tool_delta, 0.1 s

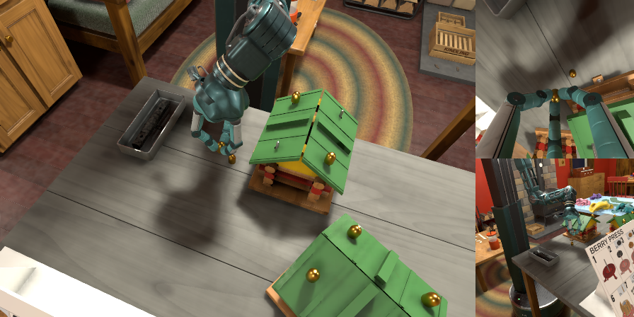R -25 488 370, -4 99 -14, 99 6 15, 10, tips 0 -12 151, 13 8 151, -11 6 151. Base. Camera 590, 2 82 57, 100 -2 0

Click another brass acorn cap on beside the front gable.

R495516458506474533534t500535472i457475454m542476455 B500500500
